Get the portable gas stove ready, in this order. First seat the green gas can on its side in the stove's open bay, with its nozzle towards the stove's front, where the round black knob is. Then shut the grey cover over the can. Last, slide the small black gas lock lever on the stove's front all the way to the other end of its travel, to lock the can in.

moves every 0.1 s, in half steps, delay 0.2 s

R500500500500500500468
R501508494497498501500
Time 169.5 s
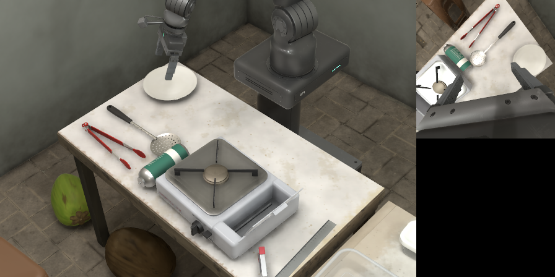C544 R448800641470595498473494596110e521692707

R501522487493494503500
R503542476489488507500
R505562465483484513500
R507568459482482514500
R506564461483484513500
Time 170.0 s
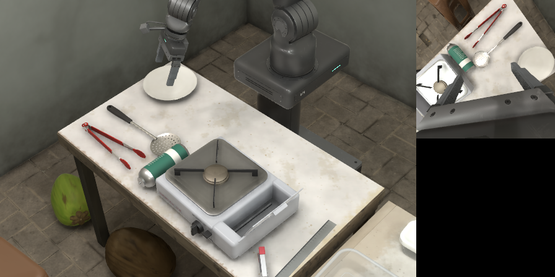C544 R448808636467594488466499594110e518692705

R506560464484484511500e473500450
R506554468484486511500e468506461
R507546474486486508500e456518491
R508542476490488505500
R505538477490490505500
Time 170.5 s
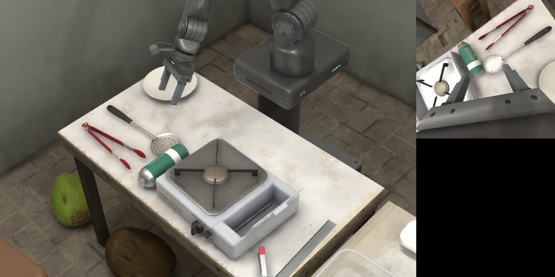C544 R450823627461587471453509588078e509693696

R503538476487490509500
R504546472485488512500e391608595
R505558465483484513500e384634590
R508564460481482512500e388652581
R507564462481482512500
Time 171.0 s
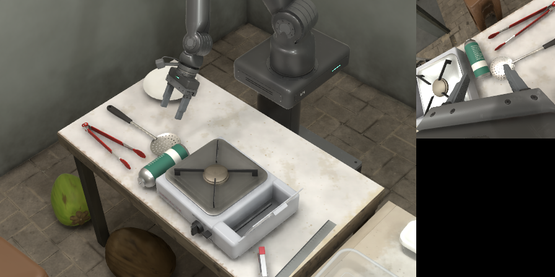C544 R451835620459580457443514581078e484716716

R509558463483484513500
R505546473486488510500
R504530482491492506500
hold
hold
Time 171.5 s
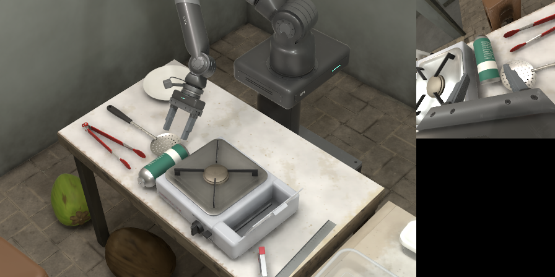C544 R453848612458570442433519571078e467748727

hold
hold
R500500500
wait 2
R499514497
R500532493
R504550490
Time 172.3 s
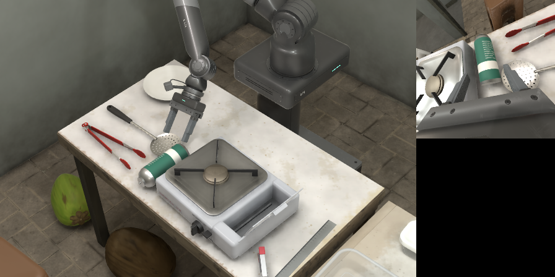C544 R453848612458569441432519571078e466749728

R506558490
R508556491
R507550493e482572503
R506540494e490572512
R505530496e497564517
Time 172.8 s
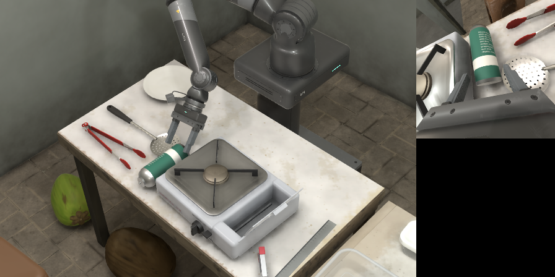C544 R454860610458569441432519571078e460763726

R502516497e500538512
Re500514504
R500500500
hold
hold
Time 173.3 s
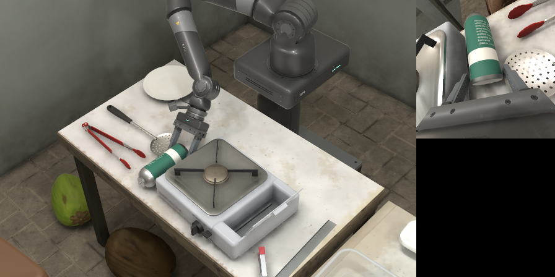C544 R455866609459569441432519571078e459776728

hold
hold
R500498500500500500460
R500500500500500500460
R500500500500500500460
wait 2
R500498500500500500460
R500500500500500500490
R500500500500500500490
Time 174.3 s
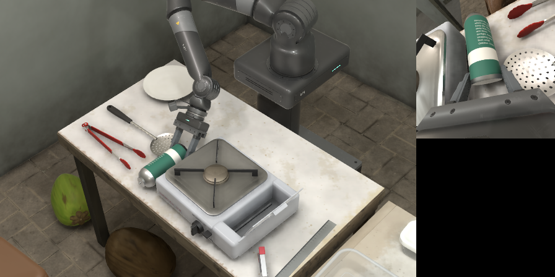C544 R455866609458569441432519571065e459776728

R500500500500500500490
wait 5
R498482503
R495462504
R491432506
R492412509
